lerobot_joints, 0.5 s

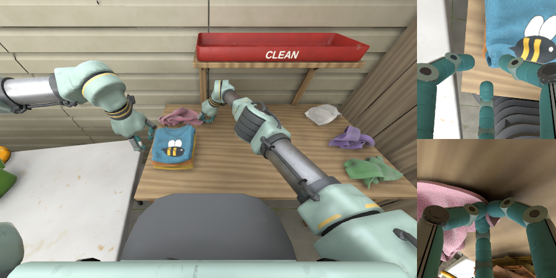R joints 79 -9 -69 12 -118 76 -12, 717 32 21, 23 38 -90, -96 -6 -27, 0, tips 0 -7 143, 8 4 142, -7 -2 141. L joints 108 53 -101 126 -120 101 -9, 436 238 159, 17 0 -99, 63 -77 11, 33, tips 0 25 146, 21 -12 147, -21 -12 147. Torso joints 267. Base. Head 0 48. Camera 105 2 540, 67 0 -75, 0 -100 0
{"right_j1.pos": 79.3, "right_j2.pos": -9.4, "right_j3.pos": -69.0, "right_j4.pos": 11.8, "right_j5.pos": -117.9, "right_j6.pos": 75.6, "right_j7.pos": -12.1, "right_grip.pos": 0, "right_thumb_x.pos": 0.0, "right_thumb_y.pos": -7.1, "right_thumb_z.pos": 142.5, "right_index_x.pos": 7.6, "right_index_y.pos": 4.4, "right_index_z.pos": 142.2, "right_middle_x.pos": -7.0, "right_middle_y.pos": -1.6, "right_middle_z.pos": 141.3, "left_j1.pos": 108.1, "left_j2.pos": 52.9, "left_j3.pos": -100.5, "left_j4.pos": 125.6, "left_j5.pos": -119.7, "left_j6.pos": 101.0, "left_j7.pos": -9.4, "left_grip.pos": 23, "left_thumb_x.pos": 0.0, "left_thumb_y.pos": 24.5, "left_thumb_z.pos": 146.3, "left_index_x.pos": 21.2, "left_index_y.pos": -12.0, "left_index_z.pos": 146.6, "left_middle_x.pos": -21.3, "left_middle_y.pos": -12.1, "left_middle_z.pos": 146.5, "t1.pos": 267.1, "forward.pos": 0.0, "left.pos": 0.0, "turn_left.pos": 0.0, "pan.pos": 0.0, "tilt.pos": 48.0}

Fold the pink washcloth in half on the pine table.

{"right_j1.pos": 79.8, "right_j2.pos": -6.9, "right_j3.pos": -81.1, "right_j4.pos": 17.1, "right_j5.pos": -106.5, "right_j6.pos": 73.2, "right_j7.pos": -7.9, "right_grip.pos": 21, "right_thumb_x.pos": 0.0, "right_thumb_y.pos": 15.3, "right_thumb_z.pos": 126.0, "right_index_x.pos": -23.2, "right_index_y.pos": -13.2, "right_index_z.pos": 114.3, "right_middle_x.pos": 22.6, "right_middle_y.pos": -13.2, "right_middle_z.pos": 114.9, "left_j1.pos": 108.1, "left_j2.pos": 52.9, "left_j3.pos": -100.5, "left_j4.pos": 125.6, "left_j5.pos": -119.8, "left_j6.pos": 100.9, "left_j7.pos": -9.4, "left_grip.pos": 23, "left_thumb_x.pos": 0.0, "left_thumb_y.pos": 24.8, "left_thumb_z.pos": 145.9, "left_index_x.pos": 21.6, "left_index_y.pos": -11.9, "left_index_z.pos": 146.1, "left_middle_x.pos": -21.4, "left_middle_y.pos": -11.8, "left_middle_z.pos": 146.0, "t1.pos": 267.2, "forward.pos": 0.0, "left.pos": 0.0, "turn_left.pos": 0.0, "pan.pos": 0.0, "tilt.pos": 48.0}
